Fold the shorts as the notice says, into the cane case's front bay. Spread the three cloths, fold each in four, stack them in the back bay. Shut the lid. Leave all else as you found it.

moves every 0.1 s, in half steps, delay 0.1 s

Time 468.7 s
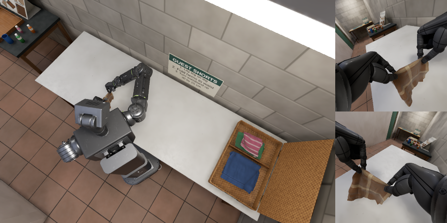C570 R386857423478593469412495546000t515530605i514542605m505538553r492536547l482535542e469766416 L373857403519593533579505439000t514467605i516456606m506462553r492464547l482465542e349826306

L500498496
R500496496
hold
L499498497
R499498497
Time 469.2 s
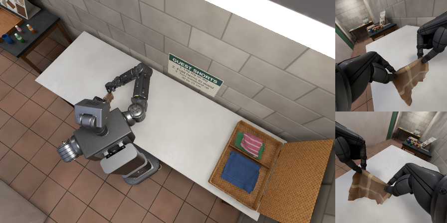C570 R386857423478593469412495546000t515530605i514542605m505538553r492536547l482535542e469766416 L373857403519593533579505439000t514467605i516456606m506462553r492464547l482465542e349826306

hold
hold
hold
hold
hold
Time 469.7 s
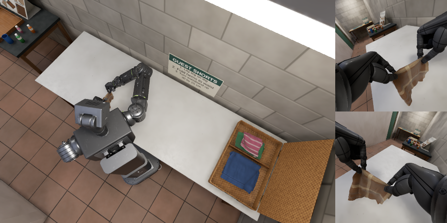C570 R386857423478593469412495546000t515530605i514542605m505538553r492536547l482535542e469766416 L373857403519593533579505439000t514467605i516456606m506462553r492464547l482465542e349826306

hold
R500494509503502504500 L499492511504502502500
R500486522504504506500 L496486525504506504500
R501478538505506507500 L495478542507508508500
R501474547506508510500 L494474553509510509500
